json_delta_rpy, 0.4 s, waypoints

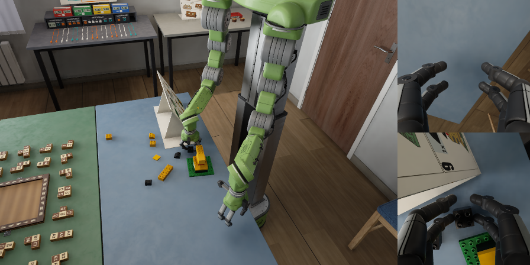R 280 -88 30, -17 -20 -97, -74 67 -1, 19, tips 19 -18 147, 18 18 147, -18 24 147, -18 -24 147. L 403 416 120, 0 0 -100, -99 -16 0, 53, tips 19 35 146, 18 -35 146, -18 -34 146, -18 35 147. Base. Camera 876 850 1074, -43 -63 -65, -84 55 2

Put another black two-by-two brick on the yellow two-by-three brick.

{"right": {"position": {"x": 24.6, "y": 7.1, "z": 71.1}, "rotation": {"roll": -0.1, "pitch": 0.0, "yaw": 0.0}, "grip": 0.04, "thumb": {"thumb_x": -0.1, "thumb_y": 8.1, "thumb_z": 0.0}, "index": {"index_x": 0.0, "index_y": -7.5, "index_z": -0.1}, "middle": {"middle_x": 0.0, "middle_y": -0.5, "middle_z": 0.0}, "ring": {"ring_x": 0.0, "ring_y": -0.1, "ring_z": 0.0}}, "left": {"position": {"x": -0.2, "y": 0.1, "z": 0.1}, "grip": 0.43, "thumb": {"thumb_x": 0.0, "thumb_y": 0.5, "thumb_z": 0.0}, "index": {"index_x": 0.0, "index_y": 0.1, "index_z": 0.1}, "middle": {"middle_x": 0.0, "middle_y": -0.1, "middle_z": 0.0}, "ring": {"ring_x": 0.0, "ring_y": -0.5, "ring_z": 0.1}}, "base": {"forward": 0.1, "left": -0.1, "turn_left": 0.0}}
